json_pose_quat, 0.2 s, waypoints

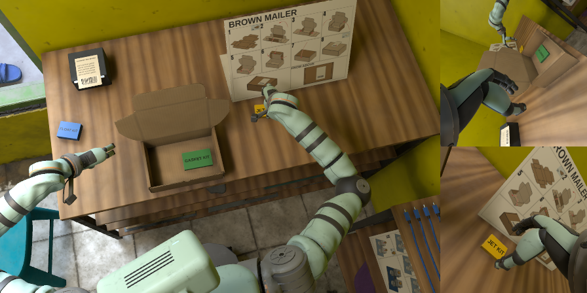R 574 -342 100, -2 0 -100, 100 -10 -2, 69, tips 13 -2 104, 17 80 106, 3 80 105. L 469 171 185, 38 -5 -93, -29 94 -17, 31, tips 12 -17 104, 17 -61 105, 3 -61 105. Base. Camera 76 -74 1296, 31 -7 -95, -19 -98 2
{"right": {"position": [0.574, -0.342, 0.100], "rotation": [0.006, -0.740, -0.672, 0.007], "gripper": 0.069, "thumb": [0.013, -0.002, 0.104], "index": [0.017, 0.080, 0.106], "middle": [0.003, 0.080, 0.105]}, "left": {"position": [0.469, 0.171, 0.185], "rotation": [0.185, -0.160, 0.968, -0.058], "gripper": 0.031, "thumb": [0.012, -0.017, 0.104], "index": [0.017, -0.061, 0.105], "middle": [0.003, -0.061, 0.105]}, "base": [0.000, 0.000, 0.000]}

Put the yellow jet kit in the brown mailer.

{"right": {"position": [0.584, -0.350, 0.065], "gripper": 0.068, "index": [0.017, 0.080, 0.105]}, "left": {"rotation": [0.186, -0.158, 0.968, -0.053], "gripper": 0.032, "index": [0.017, -0.062, 0.105], "middle": [0.003, -0.062, 0.105]}, "base": [-0.001, 0.000, 0.000]}
